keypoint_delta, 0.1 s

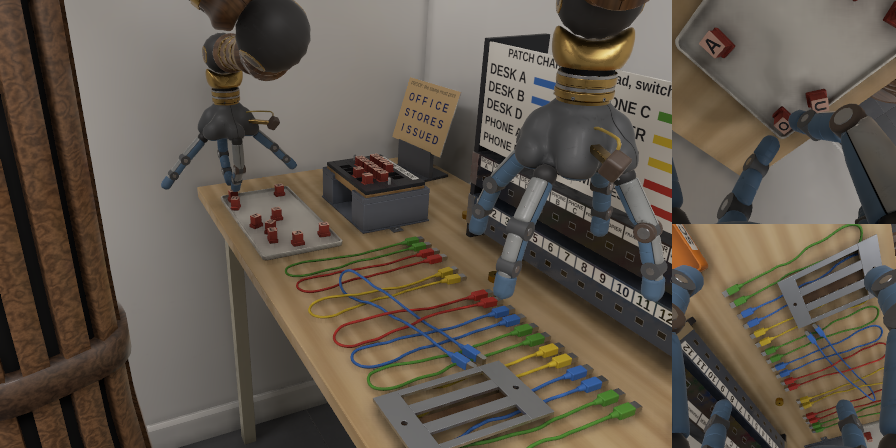R 259 333 647, 0 100 0, -69 0 73, 195, tips 0 -110 179, 109 0 179, 0 109 179, -109 0 179. L -235 497 1313, 0 100 0, 44 0 -90, 21, tips 0 21 179, 146 0 158, 0 -20 179, -146 0 157. Camera 550, 0 42 91, 100 0 0

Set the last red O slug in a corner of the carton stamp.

R500500500500500500500500500t500500500m500500500 L499512501502501496499501504t500500500i500500501m500500500r500500500
